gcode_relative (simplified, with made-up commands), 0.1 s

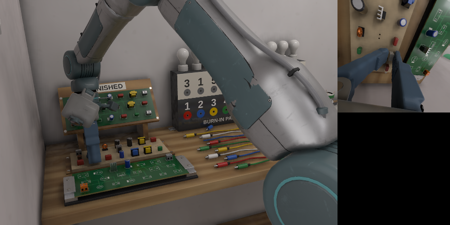R 615 45 28, -20 7 -98, -92 32 22, 15. Base. Camera -98 347 398, 75 -58 -32, -62 -78 -3

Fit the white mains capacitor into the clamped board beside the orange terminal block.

G91 G1 X-0.1 Y0.0 Z-1.1
